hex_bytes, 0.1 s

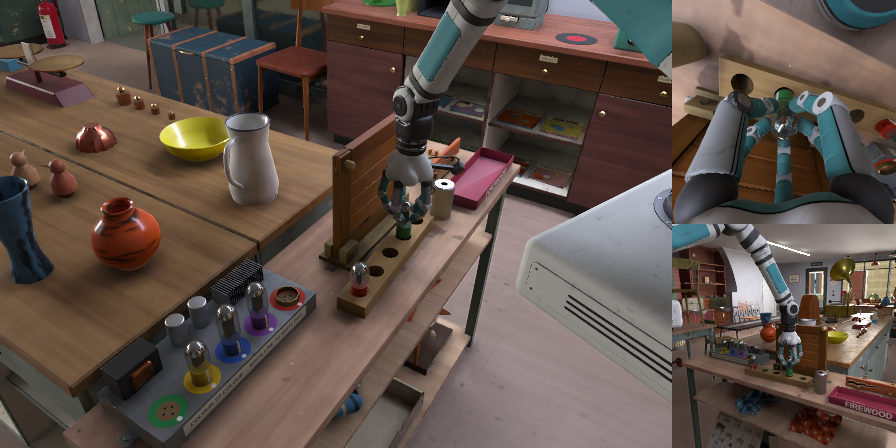R 152 647 963, 0 100 0, -92 0 -40, 32, tips 0 -24 146, 23 -8 146, 15 20 146, -14 19 146, -22 -7 147. Base. Camera 746, 0 58 82, 100 0 0

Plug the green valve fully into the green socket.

8468247337FF7FC839E7E80087476E7918207147B579671684A79A71B86D823714800800800
